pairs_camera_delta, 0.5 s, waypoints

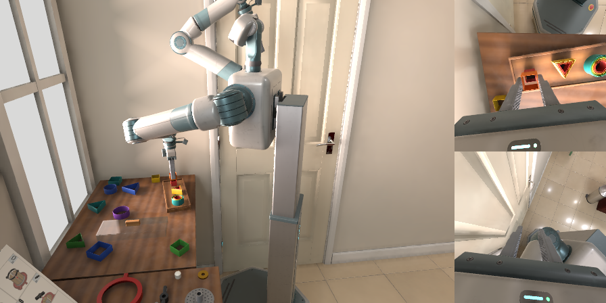R 159 -505 1428, 40 78 47, 34 35 -87, 41. L -305 132 1615, 2 93 37, 27 35 -90, 39. Base. Camera 807, -2 -93 -38

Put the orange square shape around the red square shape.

R: position x=+0 y=+0 z=+1 | L: position x=+2 y=+11 z=+3 rotation rx=+0.5 ry=-0.5 rz=-0.2 grip=-2 | base forward=+0 left=+0 turn_left=+0.0
